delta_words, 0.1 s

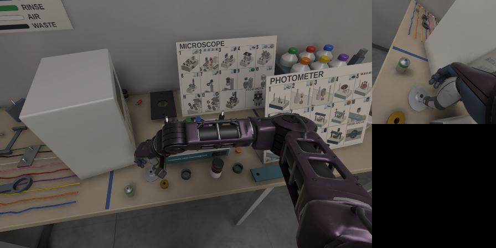R -119 507 279, -1 100 -1, -93 0 37, 26, tips 13 20 105, 20 58 105, 5 59 105, -8 34 56, -18 33 50. Base. Head -12 48. Camera 564, 0 74 67, 100 0 0

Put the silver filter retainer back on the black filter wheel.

R right 1 down 3 open 5t500496499i499504500m500503500r500500500l500500500 B500500500
